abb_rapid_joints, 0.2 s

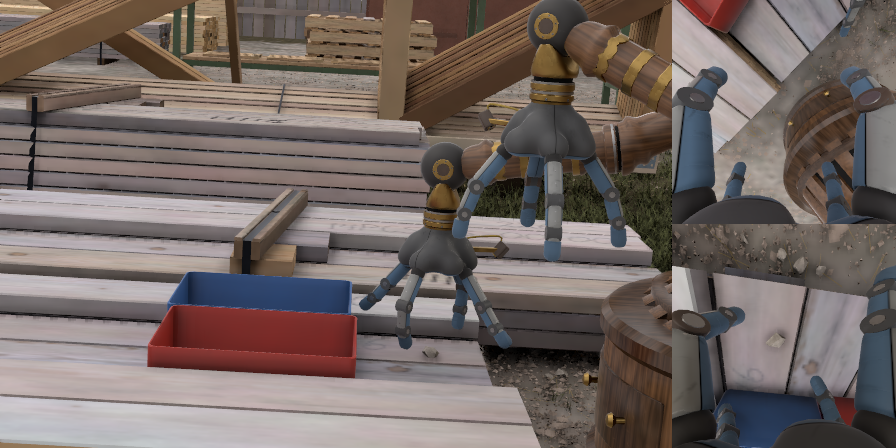R joints -70 1 79 79 -1 -79 -62, 520 -302 148, 1 0 -100, 60 80 1, 141, tips 0 -84 179, 141 0 162, 0 77 179, -142 0 161. L joints -19 -5 -15 119 -2 -114 123, 406 12 393, 0 0 -100, 0 -100 0, 195, tips 0 110 179, 110 0 179, 0 -110 179, -110 0 179. Torso joints 19. Camera 670 1546 702, 1 -98 -20, -100 -2 5
T_ROB_R: MoveAbsJ [-69.8,1.0,79.1,79.1,-0.9,-78.8,-62.4], vmax, fine, tool0;
T_ROB_R: g_MoveTo 140.9;
T_ROB_R: Set_thumb [0.0,-83.7,179.1];
T_ROB_R: Set_index [141.2,-0.1,161.8];
T_ROB_R: Set_middle [0.2,76.8,179.1];
T_ROB_R: Set_ring [-142.3,0.1,160.9];
T_ROB_L: MoveAbsJ [-18.7,-5.0,-15.4,118.7,-1.5,-113.9,123.5], vmax, fine, tool0;
T_ROB_L: g_MoveTo 195.4;
T_ROB_L: Set_thumb [0.0,109.8,178.8];
T_ROB_L: Set_index [109.8,0.0,178.8];
T_ROB_L: Set_middle [0.0,-109.8,178.8];
T_ROB_L: Set_ring [-109.8,0.0,178.8];
Set_torso [18.6];

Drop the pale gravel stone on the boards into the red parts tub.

T_ROB_R: MoveAbsJ [-69.2,1.6,79.4,78.7,-1.5,-78.5,-63.2], vmax, fine, tool0;
T_ROB_R: g_MoveTo 123.8;
T_ROB_R: Set_thumb [0.0,-75.7,179.1];
T_ROB_R: Set_index [145.9,0.0,157.3];
T_ROB_R: Set_middle [0.2,64.8,179.2];
T_ROB_R: Set_ring [-145.5,0.1,157.4];
